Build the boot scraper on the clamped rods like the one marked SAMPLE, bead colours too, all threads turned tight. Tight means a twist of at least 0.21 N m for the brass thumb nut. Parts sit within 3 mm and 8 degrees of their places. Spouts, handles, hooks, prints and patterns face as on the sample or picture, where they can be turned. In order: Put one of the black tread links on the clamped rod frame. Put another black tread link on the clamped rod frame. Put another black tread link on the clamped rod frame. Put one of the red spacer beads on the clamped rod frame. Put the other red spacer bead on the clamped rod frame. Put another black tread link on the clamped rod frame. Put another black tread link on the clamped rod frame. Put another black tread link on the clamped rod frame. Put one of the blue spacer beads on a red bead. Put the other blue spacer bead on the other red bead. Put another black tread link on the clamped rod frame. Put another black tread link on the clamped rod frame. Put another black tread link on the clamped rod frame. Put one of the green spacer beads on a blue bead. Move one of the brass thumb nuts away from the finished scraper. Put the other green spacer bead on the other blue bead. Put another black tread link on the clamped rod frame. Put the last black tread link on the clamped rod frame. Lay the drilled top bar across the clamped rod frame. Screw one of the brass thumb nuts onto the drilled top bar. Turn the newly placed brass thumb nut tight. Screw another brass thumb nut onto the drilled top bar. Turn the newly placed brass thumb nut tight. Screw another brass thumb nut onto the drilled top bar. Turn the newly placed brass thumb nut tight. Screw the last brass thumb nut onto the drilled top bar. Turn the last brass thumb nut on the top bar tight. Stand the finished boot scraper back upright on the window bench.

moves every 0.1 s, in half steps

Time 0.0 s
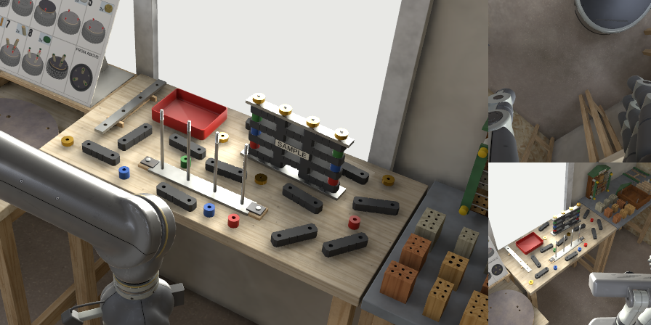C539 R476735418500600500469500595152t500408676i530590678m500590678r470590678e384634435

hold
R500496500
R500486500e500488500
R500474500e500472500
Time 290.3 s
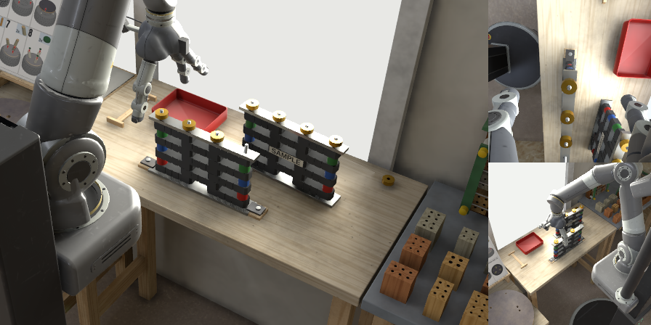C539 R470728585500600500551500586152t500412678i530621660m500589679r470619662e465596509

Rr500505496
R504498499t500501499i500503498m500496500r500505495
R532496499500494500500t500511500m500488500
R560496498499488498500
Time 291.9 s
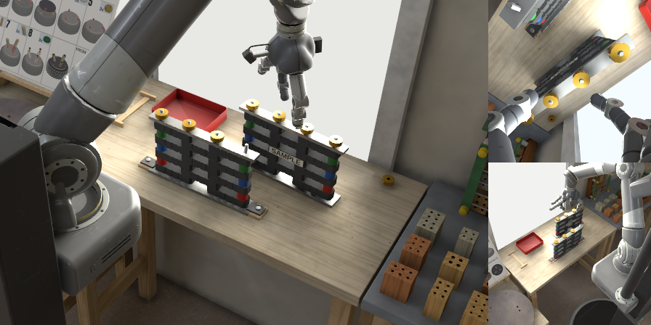C539 R542729584509600502473500596073t500443676i530625657m500539678r470619662e495611506

R602504497502460493500t500510500m500495500
R602504497504460495500t500511500m500495500
R602504497504462495500t500511500m500497500
R605504498504464495500t500512500
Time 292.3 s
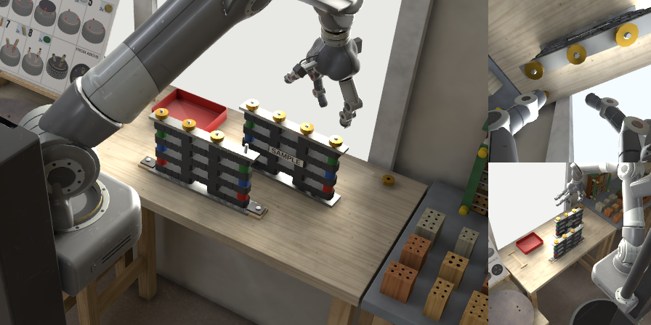C539 R565730583510599507445500584055t500455676i530625657m500533678r470619662e506620504

R603504499504466495500t500512500
R603504499504468495500t500505499i500499501m500491498r500505496
R599514497502470496500t500503500i500499500m500499500r500506495
R595528498502472496500t500504499m500496499r500505496
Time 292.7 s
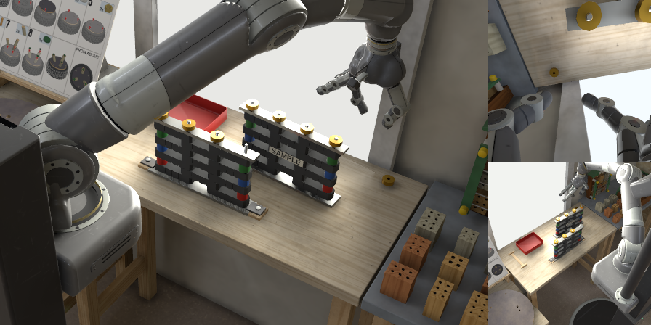C539 R588733583510599512427499568043t500463676i530623659m500529678r470623659e517633504

R582546500502478496500t500503500i500501499m500504501r500503497
R564562500502484496500i500503497
R543578501502490496500i500503497e530570508
R524590499500494497500t500501500i500505496
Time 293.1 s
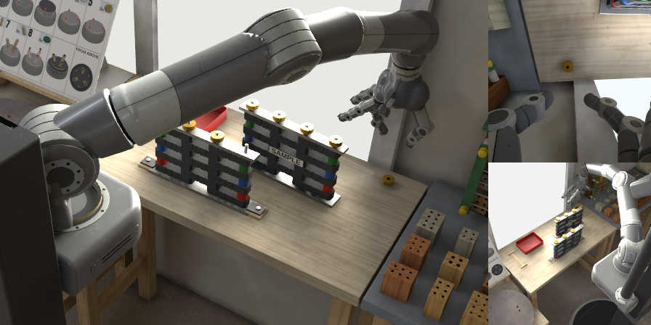C539 R601748583510599514419500559043t500465676i530620661m500532678r470624657e525650507

R510590500
R501582502502500499500i500505496
R498566501i500503497
R500550500
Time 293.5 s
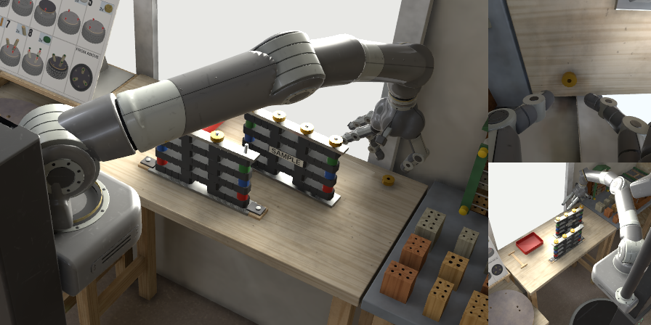C539 R602765583510599514419500559043t500466676i530624657m500532678r470624657e528661509

R500526500
hold
hold
hold
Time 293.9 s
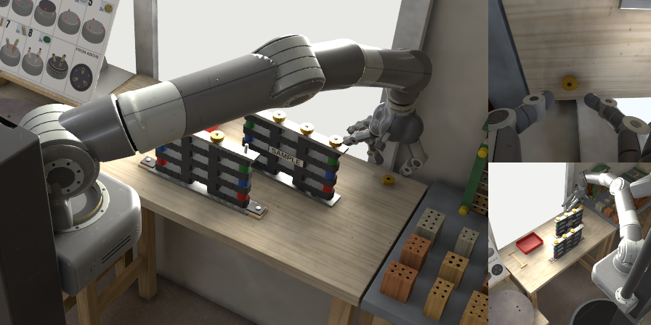C539 R602767582510598514419500559043t500466676i530625657m500532678r470624657e528663509

R498518501
R498536501
R498542501
R500538500499500498500
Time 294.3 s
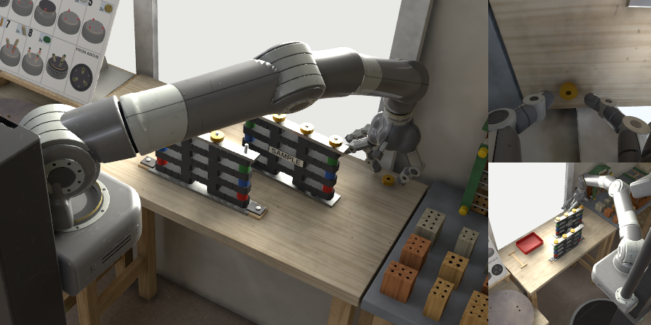C539 R601774583510598514419500559043t500466676i530625657m500532678r470624657e529666510

R500528500
R498518501
R500508500
hold
